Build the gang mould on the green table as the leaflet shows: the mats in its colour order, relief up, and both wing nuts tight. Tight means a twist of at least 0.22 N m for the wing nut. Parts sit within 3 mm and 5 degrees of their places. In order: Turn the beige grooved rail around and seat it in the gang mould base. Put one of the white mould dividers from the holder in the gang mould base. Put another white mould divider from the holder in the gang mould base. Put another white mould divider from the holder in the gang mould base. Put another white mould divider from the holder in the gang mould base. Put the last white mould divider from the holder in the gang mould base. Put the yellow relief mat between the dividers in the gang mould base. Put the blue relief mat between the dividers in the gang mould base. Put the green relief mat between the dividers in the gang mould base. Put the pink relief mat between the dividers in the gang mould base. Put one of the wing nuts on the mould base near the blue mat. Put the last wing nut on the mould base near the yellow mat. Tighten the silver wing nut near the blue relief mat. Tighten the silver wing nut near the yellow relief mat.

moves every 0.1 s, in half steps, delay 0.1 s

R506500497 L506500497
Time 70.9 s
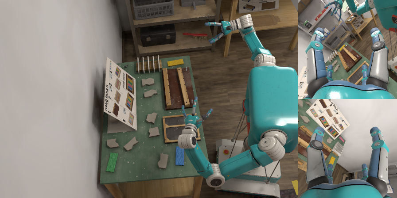C555 R558783558403522493491491599126t500427623i572500623m500572623r428500623e636828600 L529804439530517594595488472126t500573623i573500623m500427623r427500623e552853366

R506490497 L504492497
R506478497e496482499 L504480497e495470497
R508462497e496468499 L504464497e498450488
R508448497e496454499 L505450495e497438492
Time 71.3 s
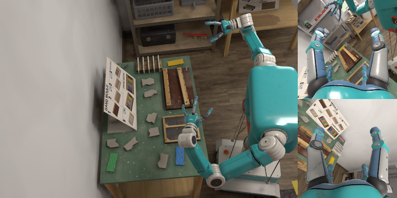C555 R558777558403521493491491599126t500427623i572500623m500572623r428500623e636824600 L529798439530517594595488472126t500573623i573500623m500427623r427500623e552848363

R506448497e498452498 L505448495e496440499
R506452497e498454498 L502452498e496442503
R505456495e496458499 L502458498e497446507
R504458497e496462499 L503460495e497450507
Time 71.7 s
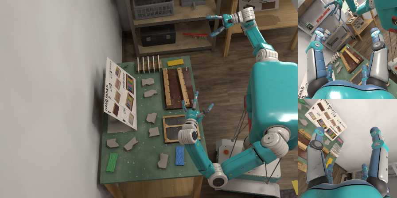C555 R558768558403522493491491599126t500427623i572500623m500572623r428500623e636813600 L529789439530517594595488472126t500573623i573500623m500427623r427500623e552836360

R504460497e496464499 L503462495e497452509
R506460497e496462499 L504460497e497450509
R506464497e495468497 L502466498e499452506
R506478497e493482497 L501480496e499466506
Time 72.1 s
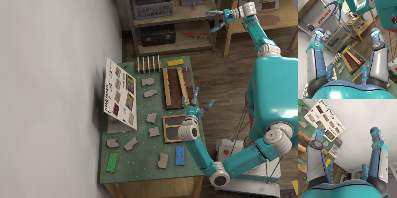C555 R558760558403522493491492599126t500427623i572500623m500572623r428500623e637805600 L529781439530517594595488472126t500573623i573500623m500427623r427500623e554826358

Le495482509
R504498497
hold
L504496497
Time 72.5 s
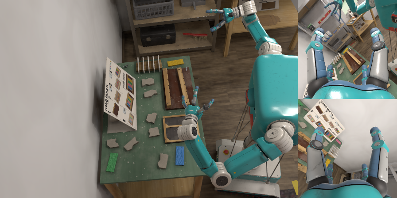C555 R558760558403522493491491599126t500427623i572500623m500572623r428500623e637805599 L529781439530517594595488472126t500573623i573500623m500427623r427500623e554825357

hold
E498508
E492530
E485557
E480573
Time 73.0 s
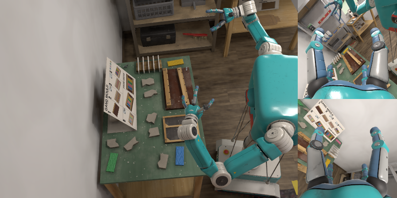C555 R558760558403522493491491599126t500427623i572500623m500572623r428500623e637805599 L529781439530517594595488472126t500573623i573500623m500427623r427500623e554825357

E482568
hold
hold
hold
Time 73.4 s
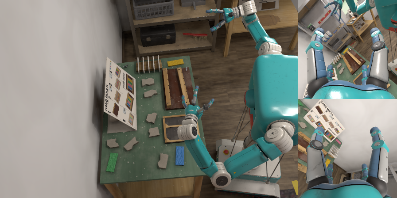C555 R558760558403522493491491599126t500427623i572500623m500572623r428500623e637805599 L529781439530517594595488472126t500573623i573500623m500427623r427500623e554825357

hold
hold
hold
hold
R500508494499502490500t500506500i494500500m500494500r506500500 L506514490491498496500
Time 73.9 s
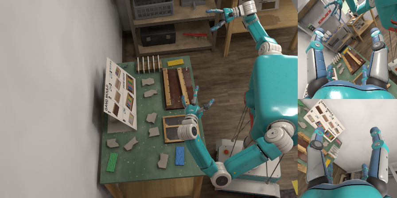C555 R558760558403522493491491599126t500427623i572500623m500572623r428500623e637805599 L529781439530517594595488472126t500573623i573500623m500427623r427500623e554825357

R494520487498504478500t500512500i488500500m500488500r512500500 L507534481481494493500
R488534480499506465500t500511500i489500500m500489500r511500500 L511554470470488489500
R486544479498508455500t500509499i490500499m500490499r510500499 L511568464461484488500
R485548483496510454500t500506500i490500500m500490500r510500500e486414493 L510570462461482488500
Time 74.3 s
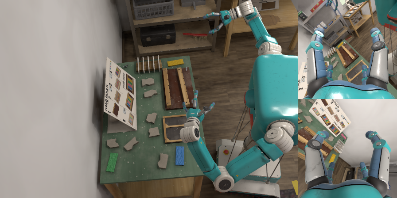C555 R554768555411545497494494600106t500440623i559500624m500559624r441500624e638791600 L530792434525535590596476483126t500573623i573500623m500427623r427500623e558824348

R486548487497512457500t500505500i489500500m500489500r511500500e462436490 L510566462464482489500
R481550484499514459500t500505500i488500500m500488500r512500500e438448486 L508564461464480489500
R470566475498518453500t500506500i489500500m500489500r511500500e387482479 L508570452460474488500
R462586467497522449500t500508500i490500500m500490500r510500500 L505580441455466487500
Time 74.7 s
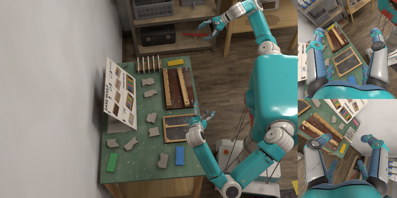C555 R549780552430571505505497600086t500447623i546500623m500546623r454500623e630778597 L532808425515558580594466507126t500573623i573500623m500427623r427500623e564821338

R454602459494522454500t500508500i495500500m500495500r505500500 L500582432454462490500
R453608457491524467500t500509500i496500500m500496500r504500500 L501576425456460491500
R457610458487524483500t500504500i499500500m500499500r501500500 L503566420457456495500
R460610461482524495500t500507499i484500497m500484497r516500497 L502560417458454499500
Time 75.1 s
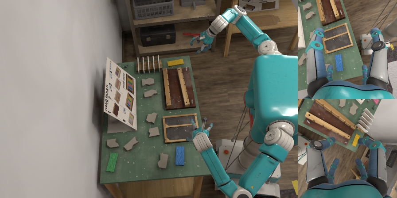C555 R538807543453588510524502597070t500457623i540500623m500540623r460500623e607787591 L531827407496583555581470551126t500573623i573500623m500427623r427500623e574815325

R459612463481524497500t500503500i499500500m500499500r501500500 L499552413461452502500
R455612463481524493500t500510498i488500497m500488497r512500497 L496548410466450505500e520486482
R452610459483524482500t500501500i506500501m500506501r494500501 L493540406469448508500
R452608459484526471500 L495534404470448512500
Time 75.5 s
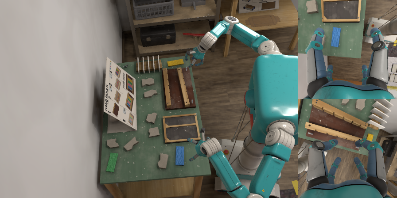C555 R528829537461592506540511591055t500464622i532500622m500532622r468500622e598802585 L529836390479593530560487579126t500573623i573500623m500427623r427500623e584808316

R455602463486526462500i508500501m500508501r492500501 L497524404471448516500
R460596467489524458500 L499518405474448519500
R467578472491520461500 L502512415479454520500
R477560477494514471500 L502508425484462519500
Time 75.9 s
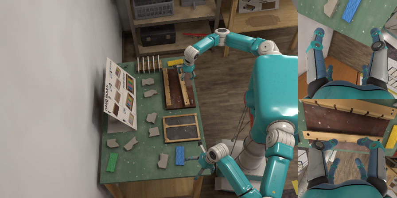C555 R519850530491600502558504581065t500461623i539500623m500539623r461500623e585812571 L527840371462592501527510596126t500573623i573500623m500427623r427500623e595800310

R488542485495508483500 L503504441490472515500
R497532490498504492500e473506462 L505502457493482512500e489526507
R501528496499502498500 L506500476498490507500
R501524498500502500500 L507500486
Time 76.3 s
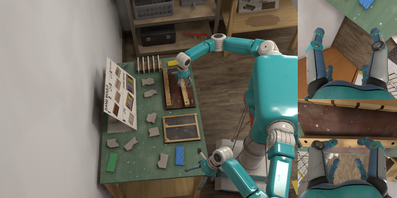C555 R517859528500600500562500579066t500461623i540500623m500540623r460500623e582814567 L527841363455588489512518598126t500573623i573500623m500427623r427500623e599797309

R503516497
R503506495
R505502495
hold
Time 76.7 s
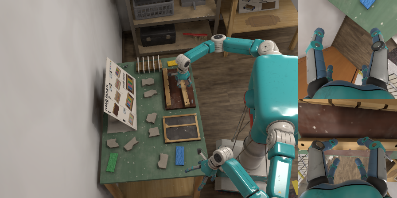C555 R517861528500600500562500578066t500461623i540500623m500540623r460500623e582815566 L527841363455589489511518598126t500573623i573500623m500427623r427500623e599797308

hold
hold
R503498497
hold
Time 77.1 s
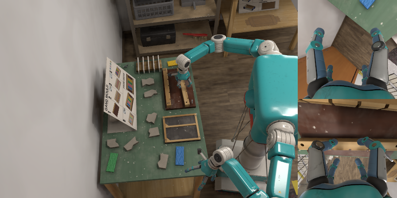C555 R517861528500600500562500578066t500461623i540500623m500540623r460500623e582815566 L527841363455589489512518598126t500573623i573500623m500427623r427500623e599797309

R505496497 L507500486
R507496496 L507500486500498500500
hold
hold
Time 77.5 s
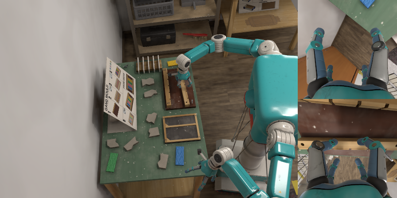C555 R518861528500600500562500578066t500461623i540500623m500540623r460500623e583815566 L527841363455589489511518598126t500573623i573500623m500427623r427500623e599797308

hold
R503514503
R501530510500502500500
R503538510 L506500490
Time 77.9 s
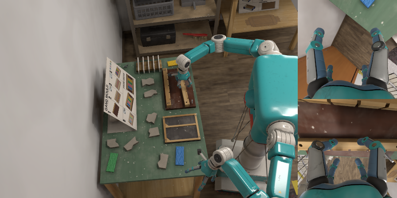C555 R517865530500600500563500578066t500461623i540500623m500540623r460500623e583817567 L527841363455589489511518598126t500573623i573500623m500427623r427500623e599797308

R503534503499502502500
R505532497
R505526497
R503514497
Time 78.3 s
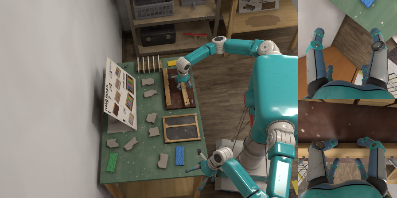C555 R517872530499600500563501577066t500461623i540500623m500540623r460500623e585820566 L527841363455589489511518598126t500573623i573500623m500427623r427500623e599797308

R503504497
hold
Rt500504500i496500500m500496500r504500500
Rt500512500i488500500m500488500r512500500
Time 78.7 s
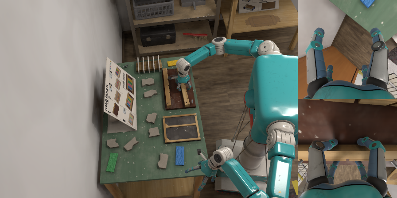C555 R517873530499600500563501578064t500462623i539500623m500539623r461500623e585821566 L527841363455589489511518598126t500573623i573500623m500427623r427500623e599797308

hold
Rt500510500i489500500m500489500r511500500
Rt500508497i488500496m500488496r512500496
Rt500520490i472500485m500471485r529500485
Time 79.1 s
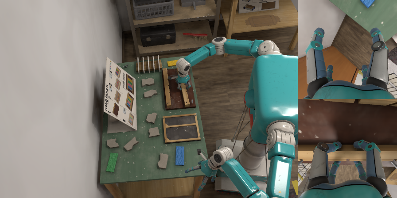C555 R517873530499600500563501577043t500472623i528500623m500529623r471500623e585821566 L527841363455589489511518598126t500573623i573500623m500427623r427500623e599797308

Rt500530481i460500471m500459470r541500470
Rt500530481i459500471m500459470r542500470
Ri460500471m500459470r541500470
hold
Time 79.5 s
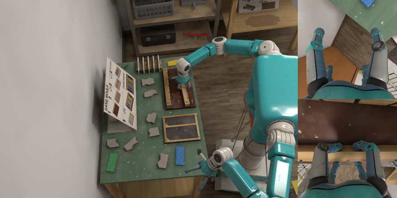C555 R517873530499600500563501577039t500475621i526500621m500527622r473500622e585821566 L527841363455589489511518598126t500573623i573500623m500427623r427500623e599797308

hold
R503476497
R503454497
R505442497500494500500
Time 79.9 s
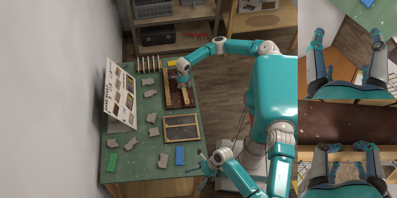C555 R517868530499600500563501577038t500475621i526500621m500527622r473500622e584819567 L527841363455589489511518598126t500573623i573500623m500427623r427500623e599797308

R507446496500484500500
R508458498500468500500
R510474499499452498500
R510486499500444500500
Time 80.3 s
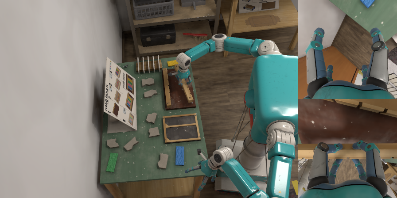C555 R518860531500600499544501590038t500476621i526500621m500527622r473500622e584814568 L527841363455589489511518598126t500573623i573500623m500427623r427500623e599797308

R510492497500440500500e483486484
R510494497500438500500e483486484
R510494499500436500500
R512496497500436500500
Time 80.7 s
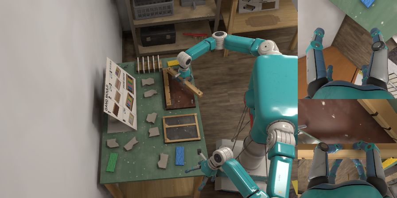C555 R519859531500600500499500600038t500476621i526500621m500527622r473500622e584812570 L527841363455589489511518598126t500573623i573500623m500427623r427500623e599797308

R512498497500438500500
R510498499500438500500
R510498499500438500500
R510496497500438500500
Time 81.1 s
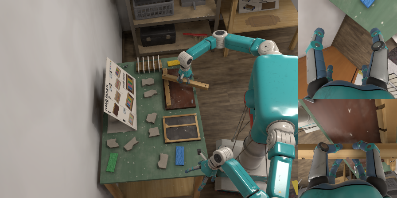C555 R521859531500600500454500589038t500476621i526500621m500527622r473500622e585811571 L527841363455589489511518598126t500573623i573500623m500427623r427500623e599797308

R512498497500436500500
R512498499500436500500
R512498499500438500500
R510498499500438500500e486494485
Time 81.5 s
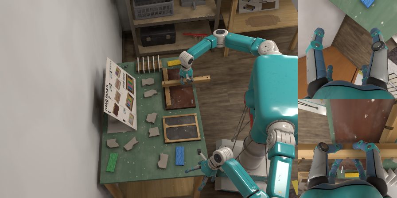C555 R522859531500600500418500557038t500476621i526500621m500527622r473500622e586810573 L527841363455589489511518598126t500573623i573500623m500427623r427500623e599797308

R510498497500438500500e486492485
R510496497500436500500
R512496499500436500500
R510496499500438500500t500527483i460501470m499459469r542501469
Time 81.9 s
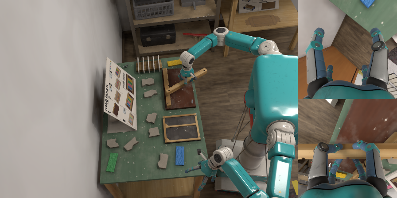C555 R524859532500600500401500513038t500476621i526500621m500527622r473500622e587808574 L527841363455589489511518598126t500573623i573500623m500427623r427500623e599797308

R510498497500438500500
R510498497500436500500
R512498497500436500500
R512498499500438500500
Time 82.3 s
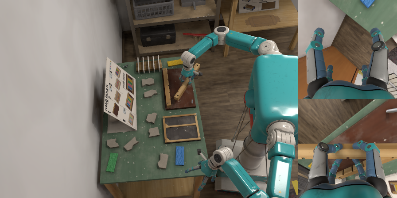C555 R525859532500600500406500466038t500476621i526500621m500527622r473500622e588807575 L527841363455589489511518598126t500573623i573500623m500427623r427500623e599797308

R510498499500440500500
R510500497500448500500
R508500498500456500500
R508504498500470500500
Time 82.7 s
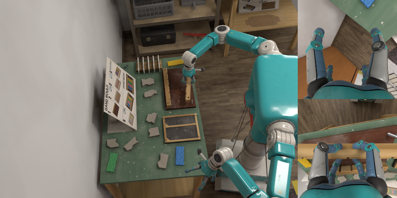C555 R527859532500600500426500432038t500476621i526500621m500527622r473500622e588806576 L527841363455589489511518598126t500573623i573500623m500427623r427500623e599797308

R505506497500482500500
R503506497500492500500
R503504497
R505502497500500500500
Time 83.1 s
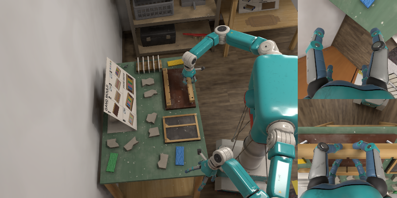C555 R527861532500600500432500426038t500476621i526500621m500527622r473500622e589807576 L527841363455589489511518598126t500573623i573500623m500427623r427500623e599797308

hold
R503498497
hold
hold
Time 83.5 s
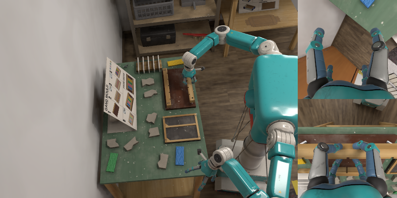C555 R527861532500600500432500426038t500476621i526500621m500527622r473500622e589807576 L527841363455589489511518598126t500573623i573500623m500427623r427500623e599797308

R504496499499500504500t500527484i460501470m499458468r542501468
R503494503500500506500i460501470m499458468r542501468
Ri460501470m499458468r542501468
Ri460501470m499458468r542501468
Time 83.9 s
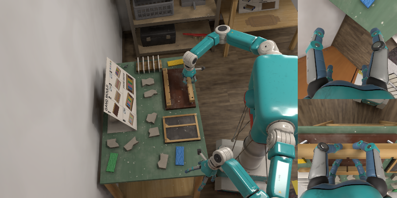C555 R527861533497600499432498426038t500475621i526500621m500527622r473500622e590807577 L527841363455589489511518598126t500573623i573500623m500427623r427500623e599797308

R503498497i460501470m499458468r542501468
Ri460501470m499458468r542501468
R504500499i460501470m499458468r542501468
Ri460501470m499458468r542501468
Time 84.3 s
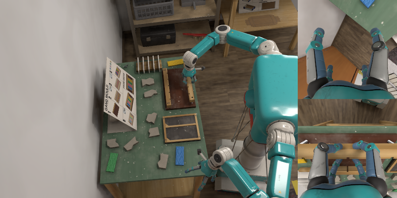C555 R527861533497600499432498426038t500475621i526500621m500527622r473500622e590807577 L527841363455589489511518598126t500573623i573500623m500427623r427500623e599797308

R503498497i460501470m499458468r542501468
Ri460502470m499458468r542501468
Ri460502470m499458468r542502468
Ri460502470m499458468r542502468
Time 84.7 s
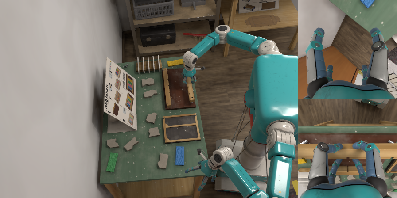C555 R527861533497600500432498426038t500475621i526500621m500527622r473500622e590807577 L527841363455589489511518598126t500573623i573500623m500427623r427500623e599797308

Ri460502470m499458468r542502468
R503496497499500502500i460502470m499458468r542502468
R505494497i460502470m499458468r542502468
R505498497499502502500i460502470m499458468r542502468
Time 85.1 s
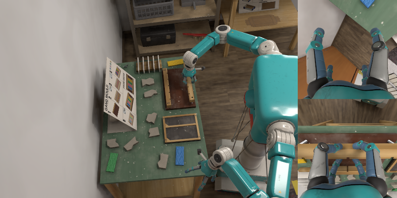C555 R527861533496600499432497426038t500475621i526500621m500527622r473500622e590807578 L527841363455589489511518598126t500573623i573500623m500427623r427500623e599797308

R503500497i460502470m499458468r542502468
R503502497i460502470m499458468r542502468
R503504497i460502470m499458468r542502468
R503506497t500527485i460502470m499458468r542502468
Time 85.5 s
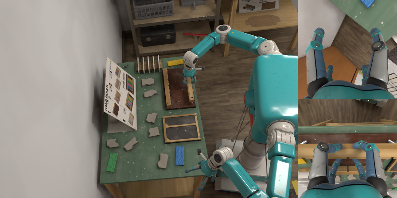C555 R527862533496600498432496427038t500475621i526500621m500527622r473500622e591808578 L527841363455589489511518598126t500573623i573500623m500427623r427500623e599797308

R503508497i460502470m499458468r542502468
R503510497i460502471m499458469r542502468
R503508497i460502470m499458468r542502468
R503506497i460502470m499458468r542502468
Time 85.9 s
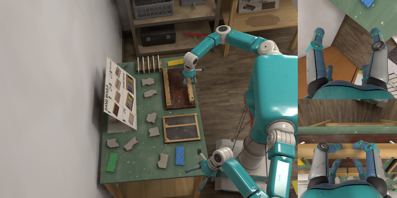C555 R527864533496600498432496427038t500475621i526500621m500527622r473500622e591809578 L527841363455589489511518598126t500573623i573500623m500427623r427500623e599797308

R503508497i460502470m499458468r542502468
R503508497i460502470m499458468r542502468
R503508497i460502470m499458468r542502468
R503508497i460502470m499458468r542502468
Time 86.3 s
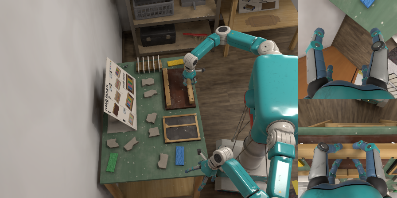C555 R527866533496600498432496427038t500475621i526500621m500527622r473500622e591810578 L527841363455589489511518598126t500573623i573500623m500427623r427500623e599797308

R503508497i460502470m499458468r542502468
R503506497i460502470m498458468r542502468
R503506497i460502470m498458468r542502468
R503508497i460502470m498458468r542502468
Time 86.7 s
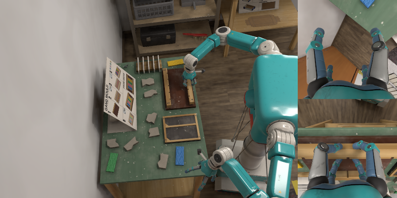C555 R527868533496600498432496427038t500475621i526500621m500527622r473500622e591811577 L527841363455589489511518598126t500573623i573500623m500427623r427500623e599797308

R503508497i460502470m498458468r542502468
R503508497i460502470m498458468r542502468
R503506497i460502470m498458468r542502468
R503504497i460502470m498458468r542502468
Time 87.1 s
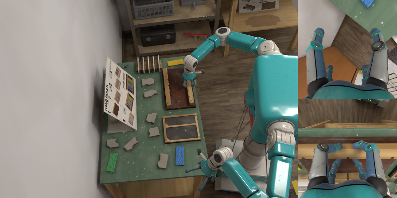C555 R527871533496600498432496427038t500475621i526500621m500527622r473500622e591812577 L527841363455589489511518598126t500573623i573500623m500427623r427500623e599797308

Ri460502471m498458468r542502468
Rt500526485i460502470m498458468r542502468
Ri460502470m498458468r542502468
Rt500521490i467502480m499465478r535502478
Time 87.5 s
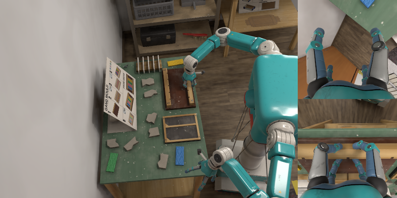C555 R527871533496600499432496427038t500475621i526500621m500527622r473500622e591812577 L527841363455589489511518598126t500573623i573500623m500427623r427500623e599797308

Rt500507497i487501495m499487495r514501495
Rt500499500i501500500m500501500r499500500
Rt500498500i502500500m500502500r498500500
Rt500497500i503500500m500503500r497500500
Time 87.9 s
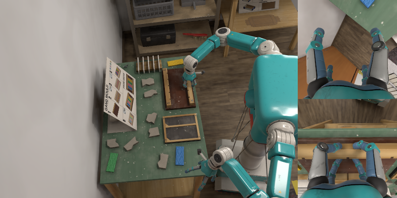C555 R527871533496600499432496427043t500473621i528500622m500529622r471500622e591812577 L527841363455589489511518598126t500573623i573500623m500427623r427500623e599797308

Rt500497500i504500500m500503500r497500500
Rt500491501i509500501m500508501r493500501
Rt500490502i509500501m500509501r492500501
Rt500493502i506500501m500506501r494500501
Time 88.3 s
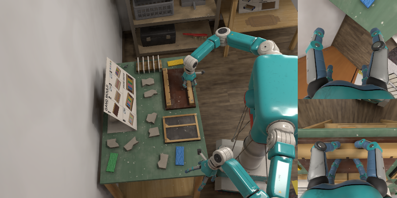C555 R527871533496600499432496427058t500465622i535500623m500536623r465500623e591812577 L527841363455589489511518598126t500573623i573500623m500427623r427500623e599797308

Rm500502500r498500500
R503496497
R503484497
R503468497e479484485
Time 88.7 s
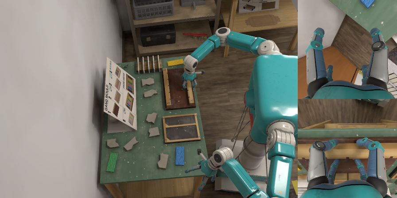C555 R527869533496600499432496427062t500462624i537500623m500538623r463500623e591812577 L527841363455589489511518598126t500573623i573500623m500427623r427500623e599797308

R503454497e477482483
R503448497e479482485
R503456497
R503468497
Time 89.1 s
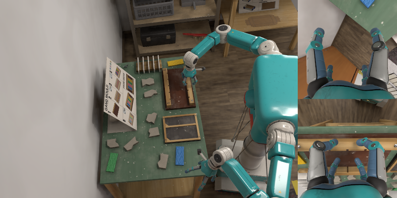C555 R527859533495600498432496427062t500462624i537500623m500537623r463500623e590806578 L527841363455589489511518598126t500573623i573500623m500427623r427500623e599797308

R503482497
hold
hold
hold
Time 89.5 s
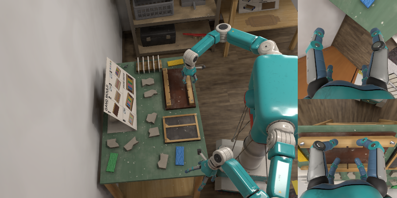C555 R527858533496600498432496427062t500462624i537500623m500537623r463500623e590805578 L527841363455589489511518598126t500573623i573500623m500427623r427500623e599797308

B500500497
B500500488
B500500474
R504500501 B500500456
